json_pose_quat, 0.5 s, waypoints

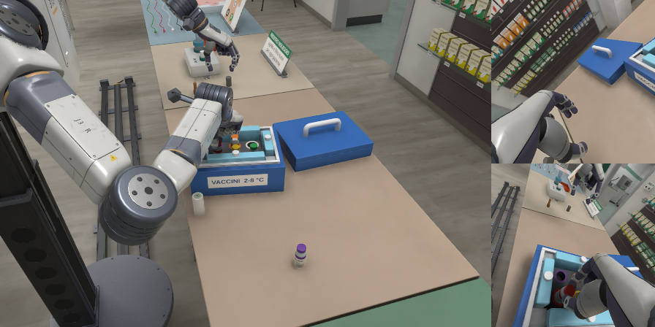R 438 -79 129, -11 7 -99, 54 84 0, 7, tips 17 31 124, 16 61 126, 7 45 63, -10 43 56, -22 42 51. L 519 233 193, 0 0 -100, -98 19 0, 52, tips 15 -13 125, 24 -80 125, 6 -80 125, -10 -40 66, -21 -39 59. Base. Camera 295 -889 728, 20 75 -64, 96 -27 -1
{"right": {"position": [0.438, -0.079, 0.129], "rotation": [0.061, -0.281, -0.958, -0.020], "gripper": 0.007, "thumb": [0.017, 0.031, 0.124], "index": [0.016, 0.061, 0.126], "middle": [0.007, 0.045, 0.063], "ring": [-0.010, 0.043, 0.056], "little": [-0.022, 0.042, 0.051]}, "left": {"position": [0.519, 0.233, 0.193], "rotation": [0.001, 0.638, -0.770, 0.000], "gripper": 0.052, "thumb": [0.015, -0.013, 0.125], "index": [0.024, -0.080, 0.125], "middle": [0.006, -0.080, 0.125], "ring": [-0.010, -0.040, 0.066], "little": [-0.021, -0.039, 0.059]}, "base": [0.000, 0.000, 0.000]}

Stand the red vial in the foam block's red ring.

{"right": {"position": [0.435, -0.079, 0.112], "rotation": [0.036, -0.280, -0.959, -0.027], "gripper": 0.000, "thumb": [0.017, 0.041, 0.121], "index": [0.017, 0.049, 0.122], "middle": [0.007, 0.045, 0.062], "little": [-0.021, 0.041, 0.051]}, "left": {"position": [0.520, 0.233, 0.193], "middle": [0.007, -0.081, 0.125], "ring": [-0.010, -0.040, 0.065], "little": [-0.021, -0.040, 0.059]}}
